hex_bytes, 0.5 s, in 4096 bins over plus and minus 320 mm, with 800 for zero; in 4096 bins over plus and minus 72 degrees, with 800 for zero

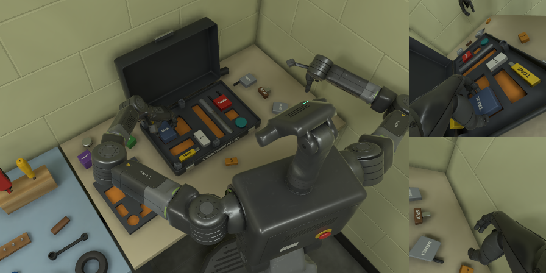R 418 1125 1033, 1 100 -1, 33 0 94, 44, tips 15 17 124, 24 76 125, 7 76 125, -10 40 66, -21 39 59. L -154 1209 871, 0 100 0, -81 0 -58, 51, tips 15 -12 124, 23 -78 125, 6 -78 125, -10 -43 56, -22 -42 51. Base. Camera 1268, 0 82 57, 100 0 0

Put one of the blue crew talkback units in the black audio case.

8008008008008008008C58008008008008008008008008008008008008008008007FF7FF84D800800800A0A7F97FA8018067FD802800800800800800800800800800800800800
